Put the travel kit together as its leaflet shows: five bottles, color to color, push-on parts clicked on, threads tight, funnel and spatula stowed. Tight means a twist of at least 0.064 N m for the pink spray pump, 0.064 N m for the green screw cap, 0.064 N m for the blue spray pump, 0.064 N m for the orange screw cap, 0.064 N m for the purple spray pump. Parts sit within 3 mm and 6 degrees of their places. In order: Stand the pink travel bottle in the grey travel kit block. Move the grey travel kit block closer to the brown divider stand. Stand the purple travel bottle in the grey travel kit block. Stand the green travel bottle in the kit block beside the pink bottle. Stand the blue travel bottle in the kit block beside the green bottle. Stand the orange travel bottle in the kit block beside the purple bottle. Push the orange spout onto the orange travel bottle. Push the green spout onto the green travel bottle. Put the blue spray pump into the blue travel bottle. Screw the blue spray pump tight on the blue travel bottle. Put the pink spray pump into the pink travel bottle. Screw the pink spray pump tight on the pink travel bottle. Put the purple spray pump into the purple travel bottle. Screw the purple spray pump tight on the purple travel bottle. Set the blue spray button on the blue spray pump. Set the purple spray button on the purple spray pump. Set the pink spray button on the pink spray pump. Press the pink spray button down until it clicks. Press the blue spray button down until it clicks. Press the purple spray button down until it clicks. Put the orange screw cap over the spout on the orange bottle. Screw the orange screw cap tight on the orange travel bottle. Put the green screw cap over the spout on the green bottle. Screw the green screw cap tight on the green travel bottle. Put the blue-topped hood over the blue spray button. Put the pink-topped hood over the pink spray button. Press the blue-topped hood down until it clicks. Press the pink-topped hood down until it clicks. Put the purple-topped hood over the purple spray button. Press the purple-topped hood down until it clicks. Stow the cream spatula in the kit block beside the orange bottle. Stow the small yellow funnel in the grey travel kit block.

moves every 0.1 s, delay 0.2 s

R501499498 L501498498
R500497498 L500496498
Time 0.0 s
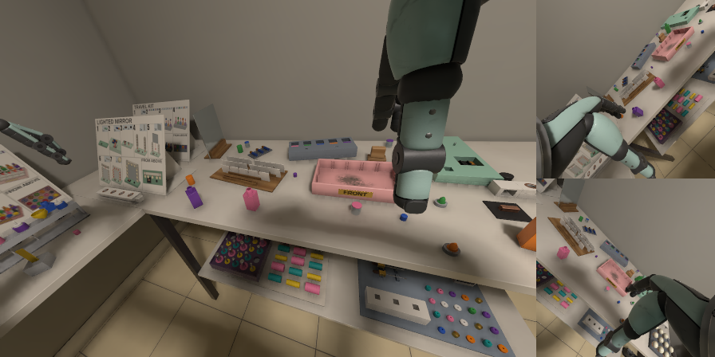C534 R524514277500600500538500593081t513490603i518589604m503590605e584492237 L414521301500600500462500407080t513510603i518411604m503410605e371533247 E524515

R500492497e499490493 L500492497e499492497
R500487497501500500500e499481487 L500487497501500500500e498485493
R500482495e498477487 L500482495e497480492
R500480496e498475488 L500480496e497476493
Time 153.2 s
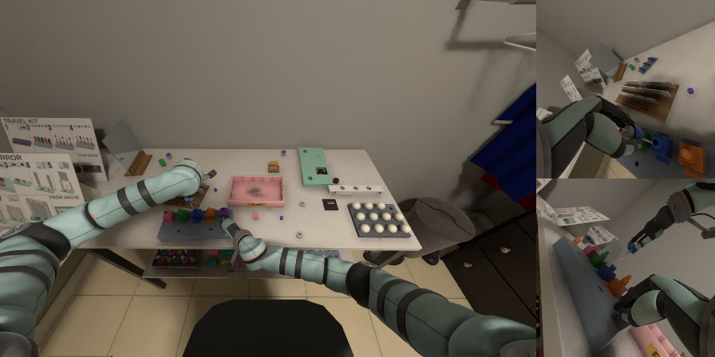C547 R464653331463582544448443563000t512539603i520543606m505544605e562614275 L434625344500600500584500445021t512480605i520447606m505446606e396582284 E500545

hold
Rm500497499
hold
Ri499496499 L500499500
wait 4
Ri499497499
hold
Rt500500499
hold
Ri500497499
L501502500501500501500
L502506500501500502500
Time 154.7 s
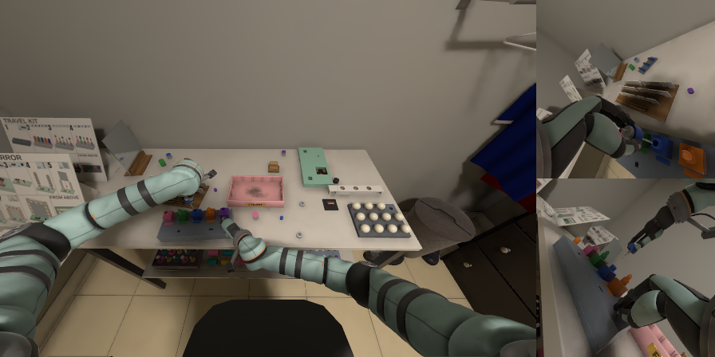C547 R464653331463582544448443563000t512538602i520542606m505543605e562614275 L434625344500600500584500445021t512480605i520447606m505446606e396582284 E500545

Ri499498499 L502508500
L502509499
L501513499
L500518499
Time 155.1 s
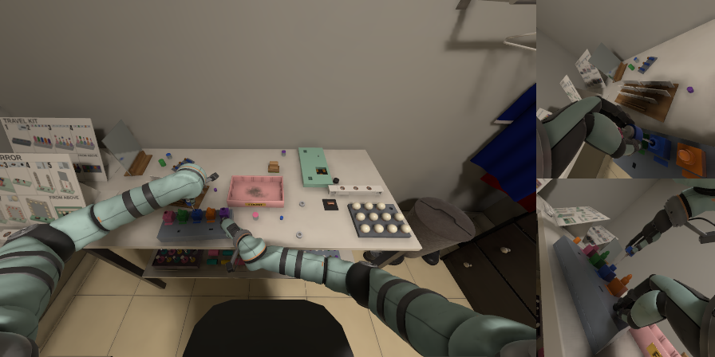C547 R464653331463582544448443563000t512538602i521541605m505543605e561614275 L434629344498600500584502445021t512480605i520447606m505446606e397583284 E500545

L501519500
L501518500
Ri499499499 L501512499
L500507499
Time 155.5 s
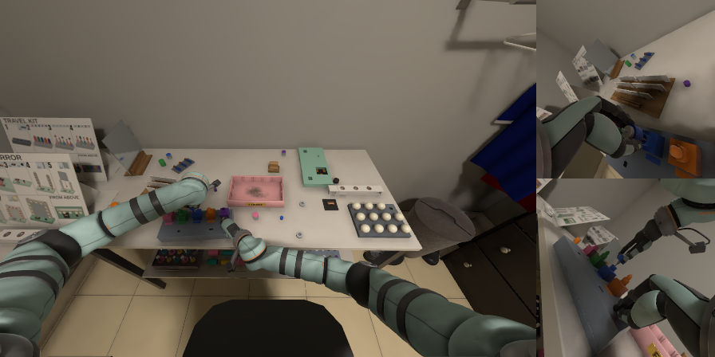C547 R464653331463582544448443563000t512538602i520540605m505543605e562614275 L434638344499600500584501445021t512480605i520447606m505446606e399588282 E500545

Rt501502501i499498499 L500505499
L501504499
Rm500497498 L501504499
Rm500496498 L501504500t501490497i499507498m500503498
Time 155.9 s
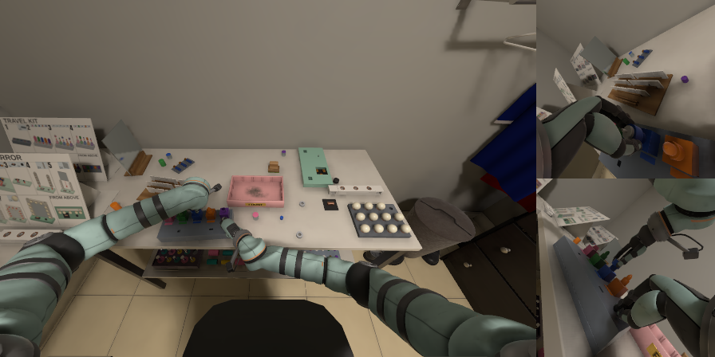C547 R464653331463582544448443563000t512539602i520540605m505543605e562614275 L434641344499600500584501445021t512480605i520447606m505446606e399589282 E500545

L501502500
hold
hold
hold
